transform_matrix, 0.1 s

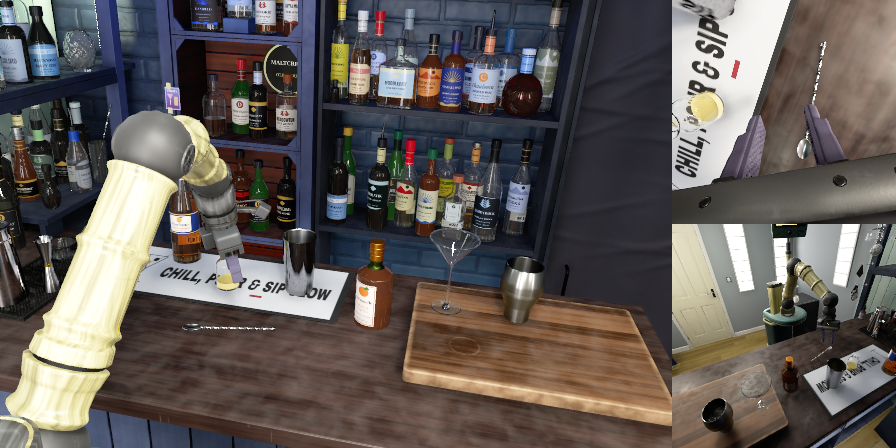R 579 -206 1119, 17 -16 -97, -96 -25 -13, 40. Camera -472 -261 1677, 91 -13 -40, -13 -99 4
matrix: 0.220 -0.960 0.171 0.579 -0.955 -0.247 -0.162 -0.206 0.198 -0.128 -0.972 1.119; gripper: 0.040

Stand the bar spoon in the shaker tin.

matrix: 0.149 -0.982 0.118 0.567 -0.987 -0.154 -0.035 -0.226 0.052 -0.112 -0.992 1.117
